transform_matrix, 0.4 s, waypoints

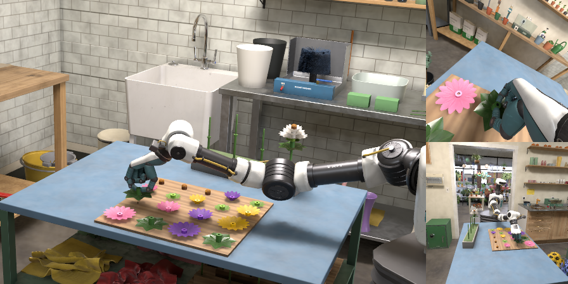R 504 -739 950, 15 6 -99, 42 -91 1, 3, tips 17 33 106, 18 59 108, 6 44 68, -10 40 60, -21 40 55. Base. Camera 1391 764 1702, -58 -75 -32, -80 59 6
matrix: 0.893 0.423 0.154 0.504 0.418 -0.906 0.065 -0.739 0.167 0.007 -0.986 0.950; gripper: 0.003; thumb: 0.017 0.033 0.106; index: 0.018 0.059 0.108; middle: 0.006 0.044 0.068; ring: -0.010 0.040 0.060; little: -0.021 0.040 0.055
base: 0.000 0.000 0.000

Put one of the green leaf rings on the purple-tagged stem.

matrix: 0.716 0.687 0.125 0.539 0.678 -0.726 0.115 -0.679 0.170 0.003 -0.985 0.987; gripper: 0.001; thumb: 0.018 0.035 0.105; index: 0.019 0.054 0.106; middle: 0.006 0.044 0.067; little: -0.021 0.040 0.054
